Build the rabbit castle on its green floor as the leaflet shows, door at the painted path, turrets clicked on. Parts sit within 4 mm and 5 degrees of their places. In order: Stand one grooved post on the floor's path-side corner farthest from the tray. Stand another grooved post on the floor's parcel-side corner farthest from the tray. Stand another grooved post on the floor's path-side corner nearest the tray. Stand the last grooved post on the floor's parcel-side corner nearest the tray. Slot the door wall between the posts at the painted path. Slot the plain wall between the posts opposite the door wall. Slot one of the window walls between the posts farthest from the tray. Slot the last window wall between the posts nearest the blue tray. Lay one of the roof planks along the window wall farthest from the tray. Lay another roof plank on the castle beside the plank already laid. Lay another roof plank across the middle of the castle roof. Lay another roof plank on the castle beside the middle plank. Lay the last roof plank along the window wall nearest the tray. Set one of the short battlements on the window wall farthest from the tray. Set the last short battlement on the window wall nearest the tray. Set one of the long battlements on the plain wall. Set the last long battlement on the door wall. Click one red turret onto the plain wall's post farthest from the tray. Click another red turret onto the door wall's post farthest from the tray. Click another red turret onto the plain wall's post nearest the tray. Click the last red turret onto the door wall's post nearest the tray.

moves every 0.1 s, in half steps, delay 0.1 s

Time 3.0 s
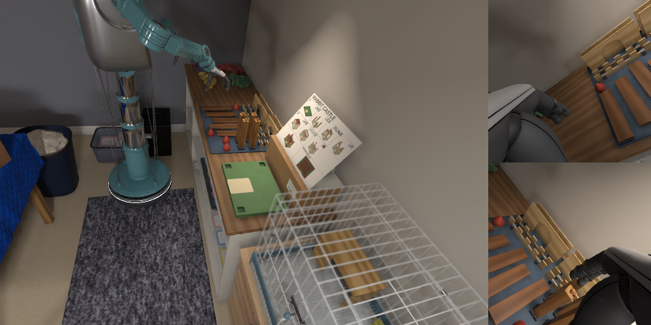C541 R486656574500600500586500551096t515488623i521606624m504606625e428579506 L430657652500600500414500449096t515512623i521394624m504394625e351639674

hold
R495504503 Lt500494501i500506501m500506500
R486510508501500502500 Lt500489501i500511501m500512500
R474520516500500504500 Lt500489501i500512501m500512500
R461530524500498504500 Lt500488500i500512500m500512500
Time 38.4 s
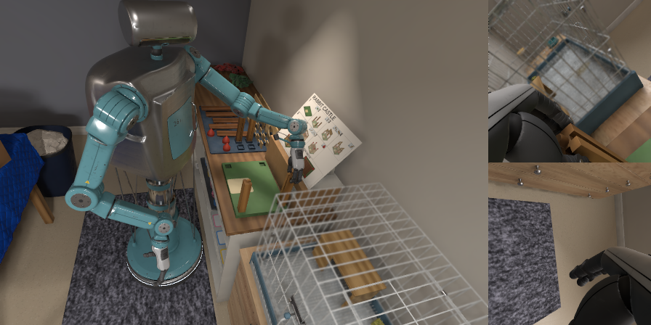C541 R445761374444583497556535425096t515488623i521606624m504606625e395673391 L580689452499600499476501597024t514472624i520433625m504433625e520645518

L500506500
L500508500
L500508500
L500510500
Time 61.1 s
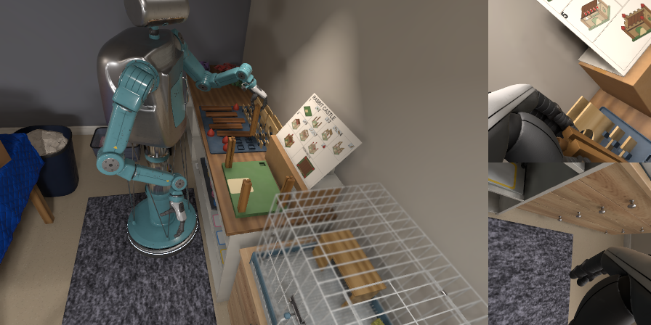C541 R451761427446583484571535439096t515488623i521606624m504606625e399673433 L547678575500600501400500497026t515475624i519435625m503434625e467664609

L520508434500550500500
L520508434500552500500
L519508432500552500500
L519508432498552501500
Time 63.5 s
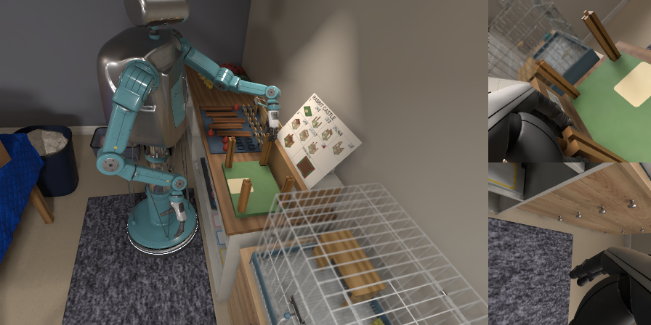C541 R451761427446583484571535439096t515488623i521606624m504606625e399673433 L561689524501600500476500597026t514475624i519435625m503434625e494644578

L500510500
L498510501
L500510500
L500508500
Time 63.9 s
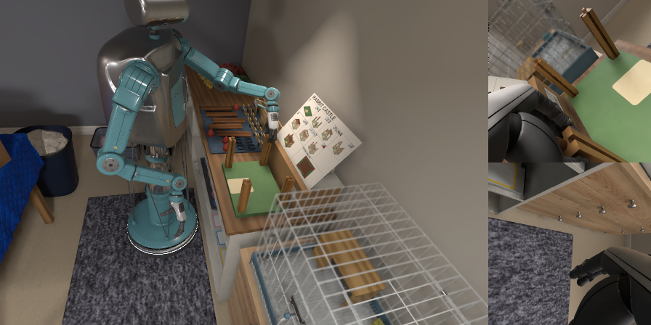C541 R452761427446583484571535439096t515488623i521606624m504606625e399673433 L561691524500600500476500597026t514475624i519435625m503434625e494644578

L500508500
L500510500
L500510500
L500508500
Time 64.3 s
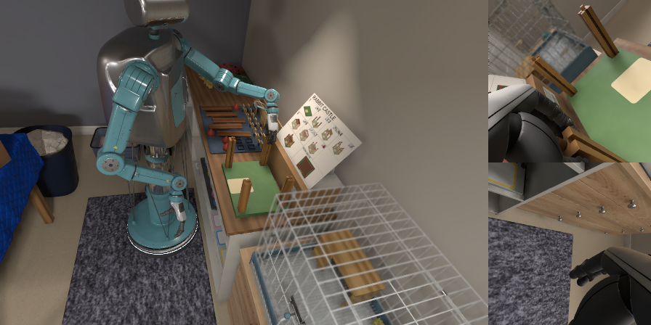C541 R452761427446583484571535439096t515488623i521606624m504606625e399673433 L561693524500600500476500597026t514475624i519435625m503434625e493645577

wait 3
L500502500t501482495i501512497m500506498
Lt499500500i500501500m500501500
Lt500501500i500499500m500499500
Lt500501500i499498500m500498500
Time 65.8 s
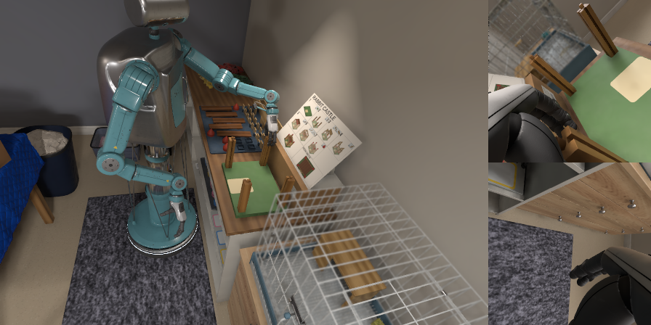C541 R451761427446583484571535439096t515488623i521606624m504606625e399673433 L561695524500600500476500597045t515484624i520424626m504423625e493645577

L500466500
L500448500
L500434504
L499430514501496502500
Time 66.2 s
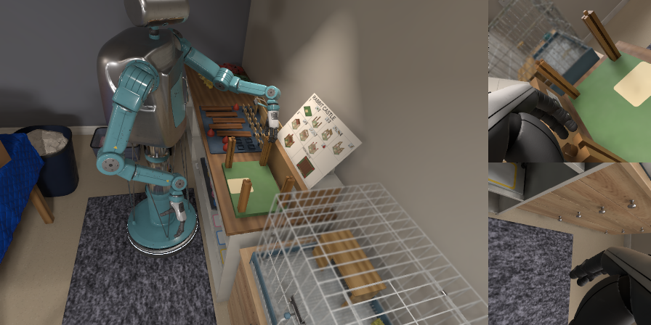C541 R451761427446583484571535439096t515488623i521606624m504606625e399673433 L561687524501600500476500597044t515483624i521424626m504423626e494644579

L500444535500488500500
L500466561500480500500
L500492587498470501500
L502512607497462499500
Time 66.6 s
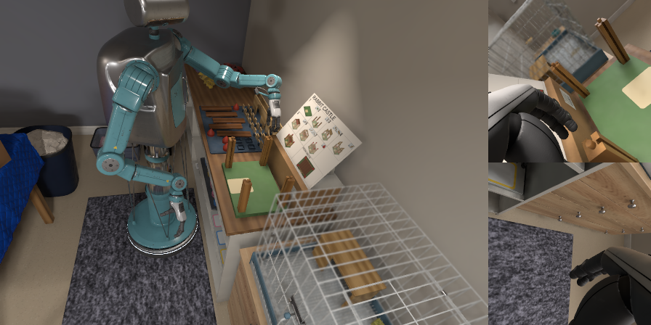C541 R451761427446583484571535439096t515488623i521606624m504606625e399673433 L561676531501600500468500595044t515483624i521424626m504423626e494643586

L501526617497460499500
L499530620498458501500
L499530620498458501500
L500528622499458498500
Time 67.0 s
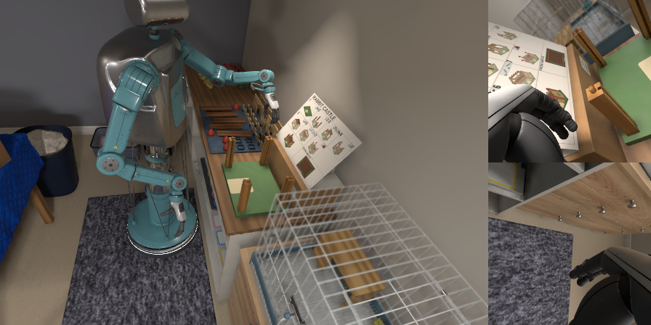C541 R451761427446583484571535439096t515488623i521606624m504606625e399673433 L561680556501600499441502581044t515483624i521424626m504423626e485650602

L500530622499458498500
L500530622499458498500
L501530619500458500500
L501530619502458499500
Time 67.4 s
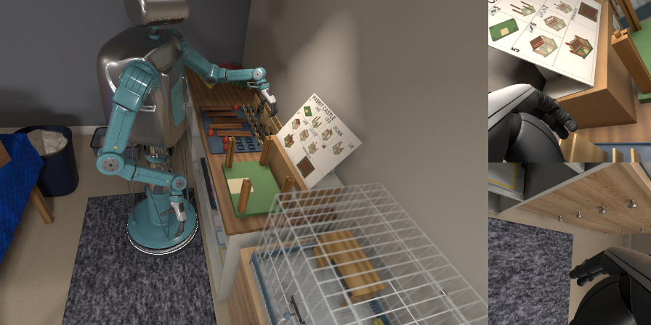C541 R451761427446583484571535439096t515488623i521606624m504606625e399673433 L561686582503600498419504559044t515483624i521424626m504423626e474654615

L500530622501458497500
L500530622499458498500
L499528620499458498500
L499530620502458499500
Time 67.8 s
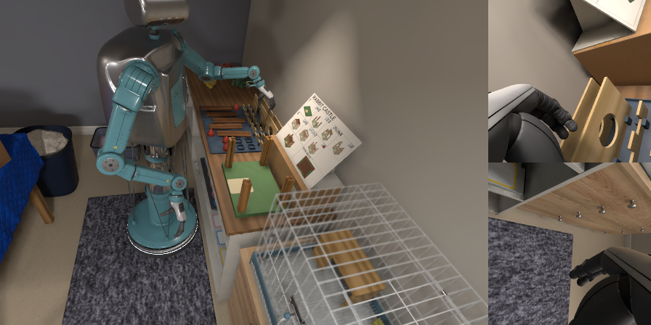C541 R451761427446583484571535439096t515488623i521606624m504606625e399673433 L561692608504600498405505530044t515483624i521424626m504423626e466655623

L499530620502458499500
L501530619502458499500
L500528615501460497500
L500524603501464497500
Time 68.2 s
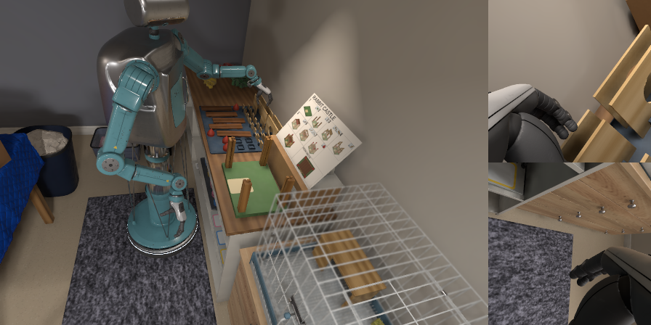C541 R451761427446583484571535439096t515488623i521606624m504606625e399673433 L561699635505600500400505499044t515483624i521424626m504423626e464653626

L501520582502470499500
L501512556502480499500
L502508529502490499500
hold
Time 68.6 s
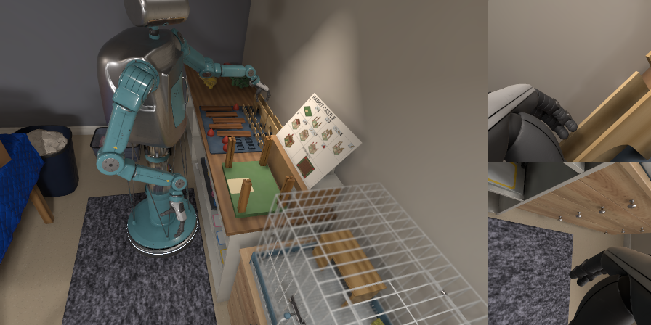C541 R452761427446583484571535439096t515488623i521606624m504606625e399673433 L561703653506600501403506477044t515483624i521424626m504423626e467651627

L501502502
hold
hold
Lt500495500i500507500m500506500
L499500498500498500500t500489500i500512500m500512500
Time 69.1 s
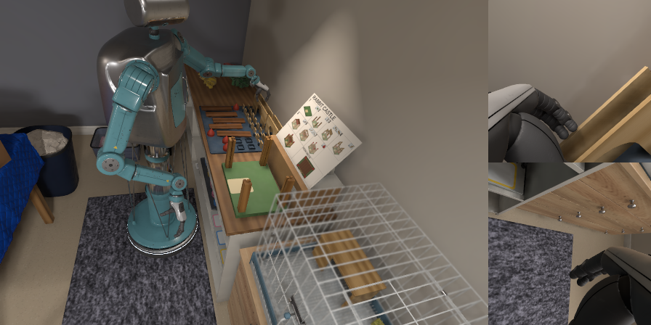C541 R452761427446583484571535439096t515488623i521606624m504606625e399673433 L562703655507600501403507476044t515483624i521424626m504423626e467650626

Lt500496499i500503499m500502499
L500500500500500500500t501485497i500509497m500505498
Lt500499500i500503500m500504500
Lt500499501i500503501m500504501
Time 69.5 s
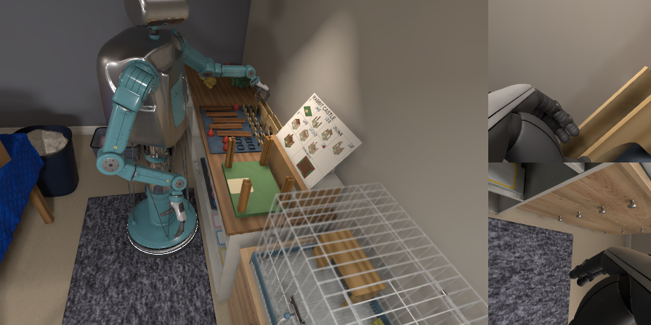C541 R451761427446583484571535439096t515488623i521606624m504606625e399673433 L562703654507600502403507476024t516472623i521434624m504431624e467651626

Lt499502502i500500502m500503501
Lt500498500i500502500
Lt501484496i500511497m500506498
Lt500497499i500502499m500502499
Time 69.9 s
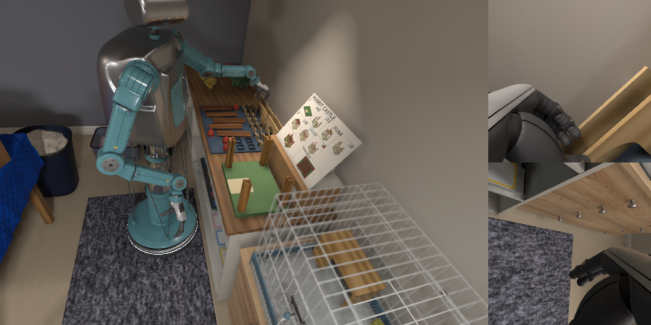C541 R451761427446583484571535439096t515488623i521606624m504606625e399673433 L562703654507600502403507476021t515471624i521436626m504435625e467651626

L500504500t499502501i500498500m500501500
L502510499t499507502m500498501
L502522499500498500500
L502532499
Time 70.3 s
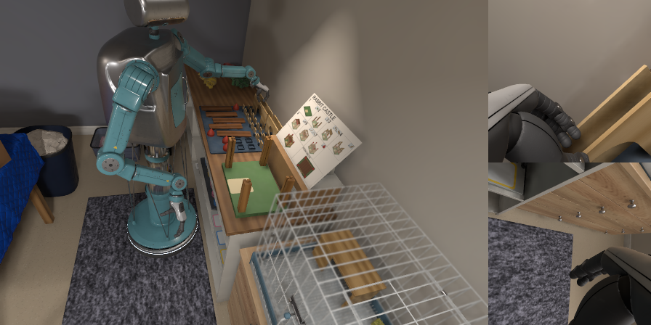C541 R451761427446583484571535439096t515488623i521606624m504606625e399673433 L562705654507600502403507475018t515470624i521437625m504436625e467651626

L500534500
L500526500502500499500
L500516500
hold
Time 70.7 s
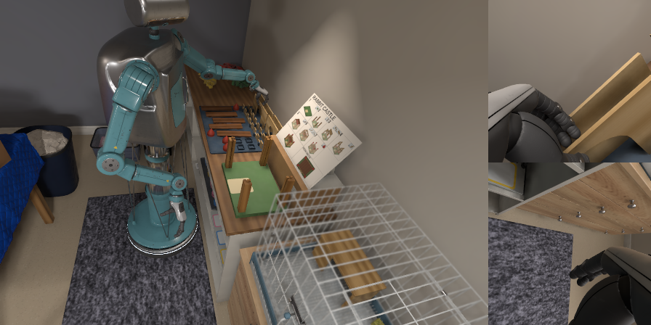C541 R452761427446583484571535439096t515488623i521606624m504606625e399673433 L562711654507600502404507475019t515471624i521436625m504436625e469652624

hold
hold
Lt500495500i500504500m500505500
hold
Lt500495500i500504500m500505500
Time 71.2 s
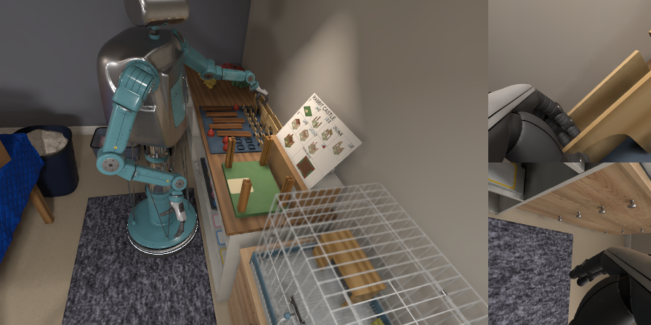C541 R451761427446583484571535439096t515488623i521606624m504606625e399673433 L562712654507600502404507475016t515469624i521438625m504438625e469652623

Lt500496500i500504500m500505500
Lt500496500i500504500m500505500
Lt500496500i500504500m500505500
Lt500496500i500505500m500505500
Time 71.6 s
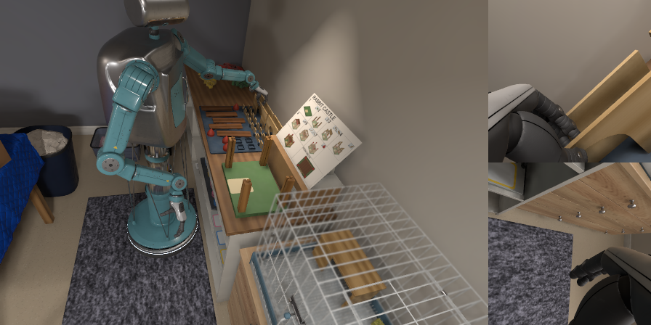C541 R451761427446583484571535439096t515488623i521606624m504606625e399673433 L562712654507600502404507475005t515464624i521443625m504444626e469652623

Lt500501500i500505500m500500499
Li500505500m500500499
Lt501494498i500502499m500503499
Lt501485495i499505497m500506498
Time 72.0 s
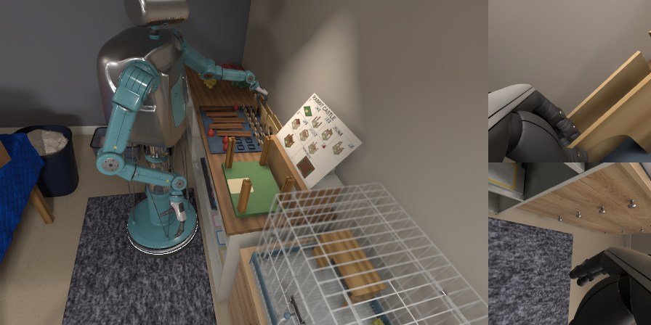C541 R451761427446583484571535439096t515488623i521606624m504606625e399673433 L562711654507600502404507475004t515465625i521447626m504445625e469652624

Lt502478492i499509495m500508497
Lt502479492i499511495
Lm501508496
hold
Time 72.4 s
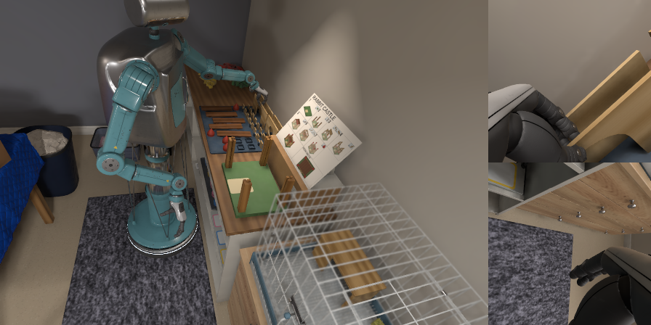C541 R452761427446583484571535439096t515488623i521606624m504606625e399673433 L562712654507600502404507475001t515462624i521446625m503446625e469652623

L500500500
hold
Lt503481493
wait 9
L500488500
L500474500
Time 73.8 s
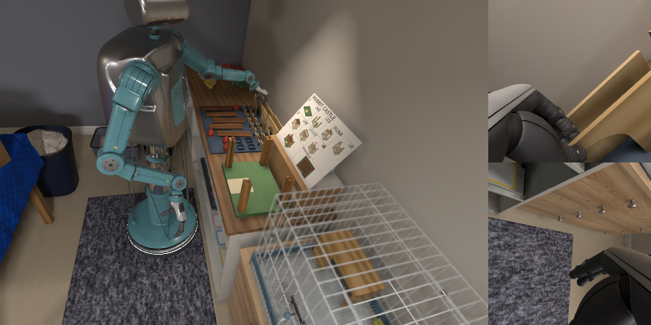C541 R451761427446583484571535439096t515488623i521606624m504606625e399673433 L562712654507600502404507475001t515462624i521446625m504446625e469652624

L500454500
L497436499
L487424498500506500500
L474420495498514501500
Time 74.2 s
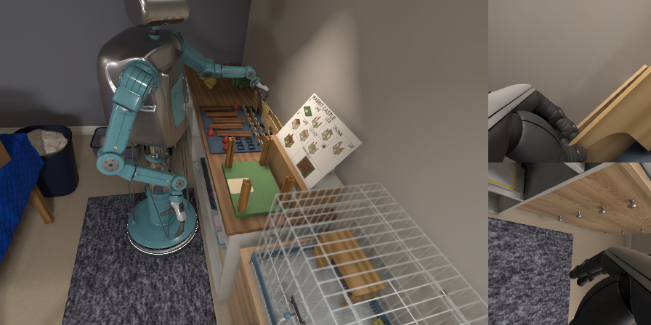C541 R452761427446583484571535439096t515488623i521606624m504606625e399673433 L562702654507600502404507475001t516462624i521446625m504446625e466651626

L450428491499526503500
L428436486499536503500
L412446479498546501500
L406452473498552501500
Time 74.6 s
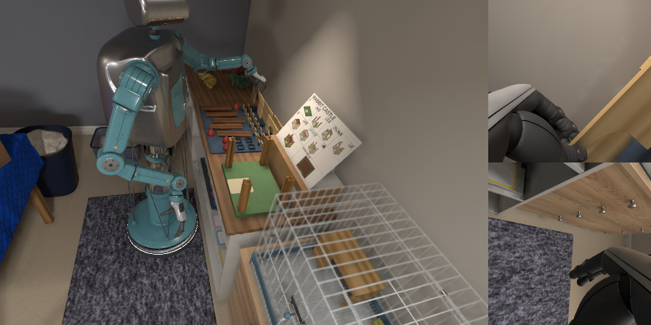C541 R452761427446583484571535439096t515488623i521606624m504606625e399673433 L552687652506600502401507492000t516462624i521446625m504447625e455648636

L407456468499556503500
L413456462498556504500
L423458456498556504500
L433460452498556504500
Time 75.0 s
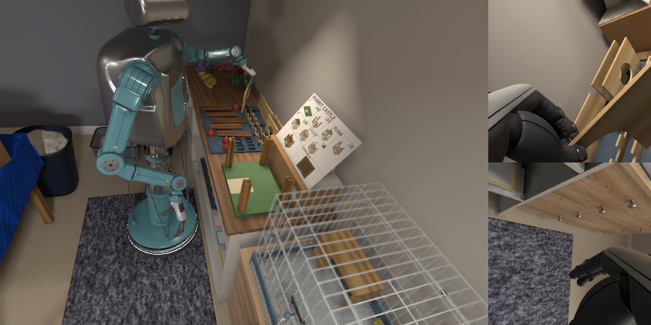C541 R451761427446583484571535439096t515488623i521606624m504606625e399673433 L532677645506600499405506531000t516462624i521446625m504447625e438643644

L443462446499556503500
L454462437499556503500
L466462429499556503500
L478460422499556503500
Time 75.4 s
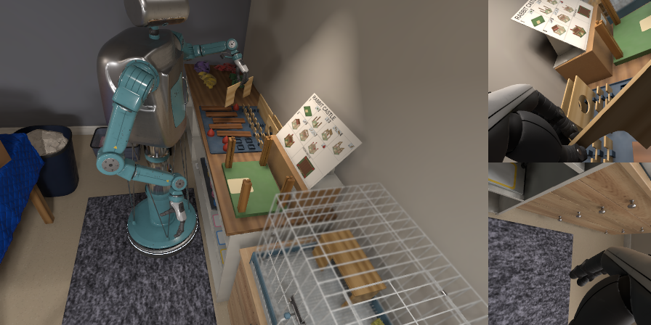C541 R451761427446583484571535439096t515488623i521606624m504606625e399673433 L519669634503600498425504566000t516462624i521446625m504447625e434640647

L488460416499556503500
L496458411498556501500
L507456404498554501500
L512456401498554501500
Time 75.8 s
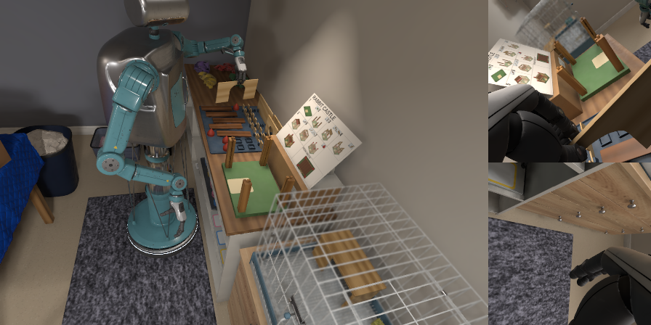C541 R451761427446583484571535439096t515488623i521606624m504606625e399673433 L516660616501600498458503591000t516462624i521446625m504447625e442634648

L517458405498550501500
L516462415500544500500
L513472438500532500500e568500465
L508482460500520500500e541488482
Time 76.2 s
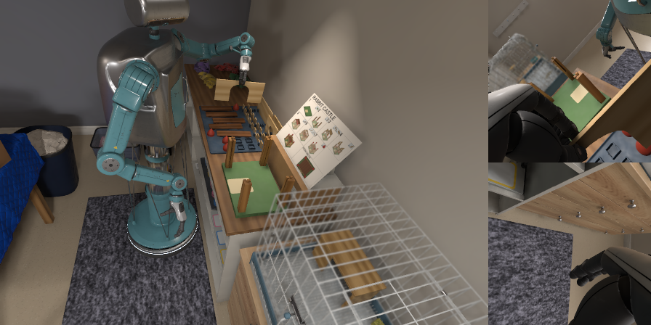C541 R452761427446583484571535439096t515488623i521606624m504606625e399674433 L519651596499600498494502600000t516462624i521446625m504447625e461635640

L505490481e517488494
L501496494498502501500
hold
L500500500
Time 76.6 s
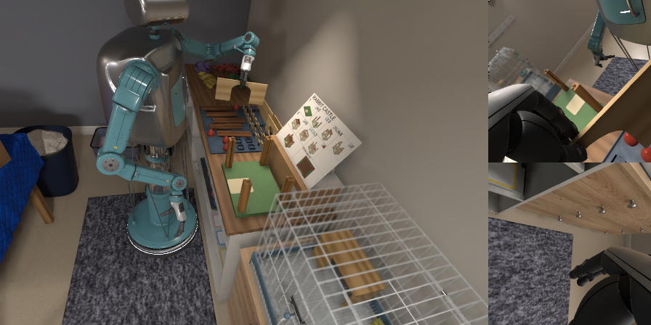C541 R451761427446583484571535439096t515488623i521606624m504606625e399673433 L520649590499600498503502600000t516462624i521446625m504447625e467633638

B500499499
B501499492
B501497479
B502495465
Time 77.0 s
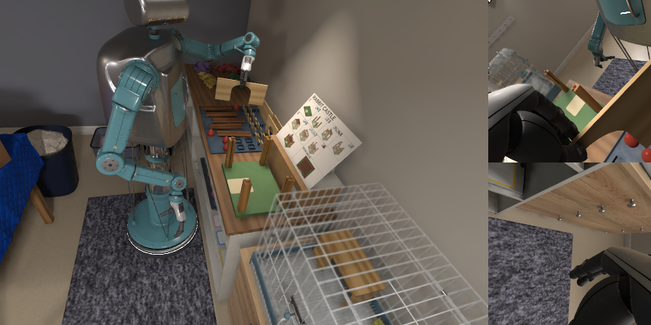C541 R451760427446583485571535439096t515488623i521606624m504606625e399673433 L521649589498600498504502600000t516462624i521446625m504447625e468634637

B503493452
B503492442
B503491434
B503491431
